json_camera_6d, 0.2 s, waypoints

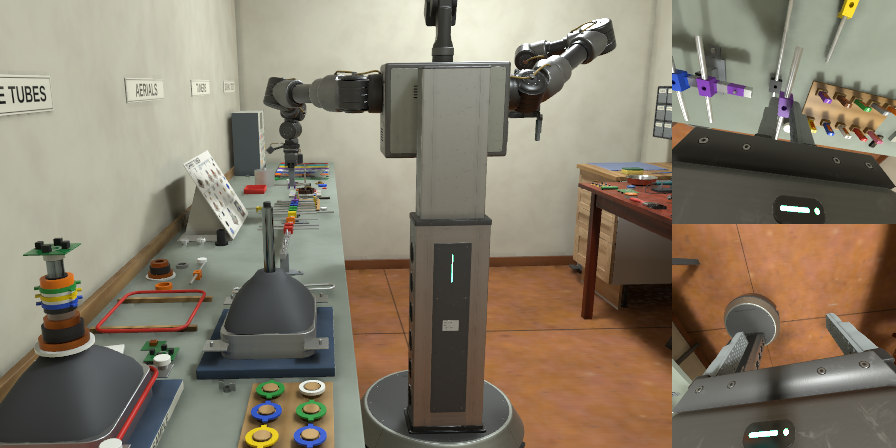R 672 -311 2165, 2 97 23, 99 -5 12, 110. L -175 -165 2383, 1 97 24, -1 -24 97, 17. Base. Camera 516, -2 -97 -23
{"right": {"position": [0.672, -0.311, 2.165], "rotation": [-0.127, -0.225, 0.966, 0.992, -0.048, 0.119], "gripper": 0.110}, "left": {"position": [-0.175, -0.165, 2.383], "rotation": [-1.000, 0.013, -0.011, -0.014, -0.236, 0.972], "gripper": 0.017}, "base": [0.000, 0.000, 0.000]}

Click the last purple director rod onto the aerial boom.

{"right": {"position": [0.671, -0.312, 2.165], "rotation": [-0.127, -0.226, 0.966, 0.992, -0.049, 0.119], "gripper": 0.110}, "left": {"position": [-0.164, -0.163, 2.334], "rotation": [-1.000, 0.017, -0.011, -0.014, -0.232, 0.973], "gripper": 0.000}, "base": [0.000, 0.000, 0.000]}
